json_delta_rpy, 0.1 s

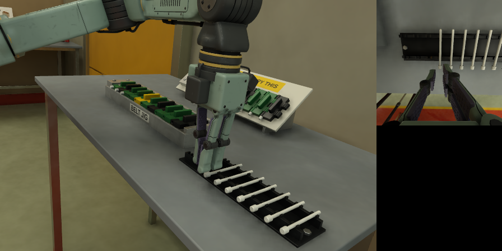R 556 -404 56, 0 1 -100, -1 -100 -1, 16. Base. Camera 243 -734 269, 59 73 -34, 80 -60 11

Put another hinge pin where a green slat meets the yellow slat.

{}
